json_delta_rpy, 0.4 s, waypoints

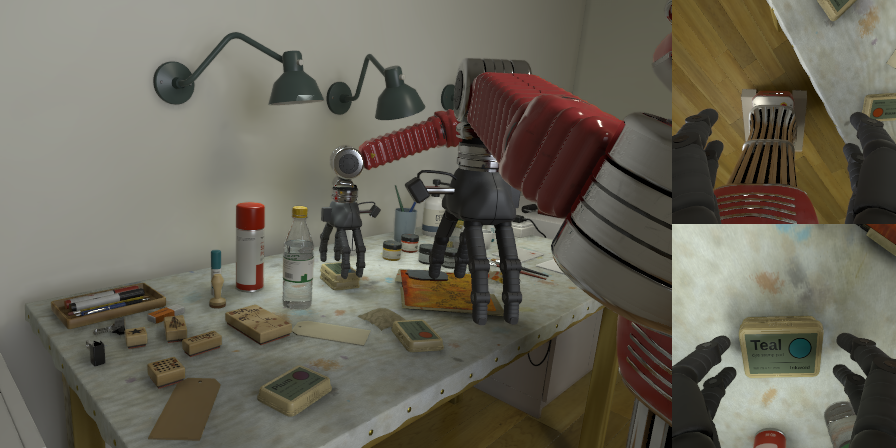R 463 -608 49, 1 0 -100, -26 97 0, 106, tips 19 -61 147, 18 61 147, -18 61 147, -18 -61 147. L 394 -68 191, 0 0 -100, 0 -100 0, 126, tips 18 74 147, 18 -74 147, -18 -74 147, -18 74 147. Camera 651 483 401, -15 -96 -23, -99 14 5

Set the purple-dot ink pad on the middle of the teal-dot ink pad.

{"right": {"position": {"x": -31.7, "y": 55.0, "z": 25.0}, "rotation": {"roll": 6.0, "pitch": -5.2, "yaw": 6.8}, "grip": 0.87, "thumb": {"thumb_x": 0.0, "thumb_y": -0.7, "thumb_z": 0.0}, "index": {"index_x": 0.0, "index_y": 1.8, "index_z": -0.1}, "middle": {"middle_x": 0.0, "middle_y": 1.3, "middle_z": -0.1}, "ring": {"ring_x": 0.0, "ring_y": -0.7, "ring_z": -0.1}}, "left": {"position": {"x": -0.3, "y": 0.0, "z": 0.1}, "rotation": {"roll": 0.0, "pitch": -0.1, "yaw": 0.0}}}
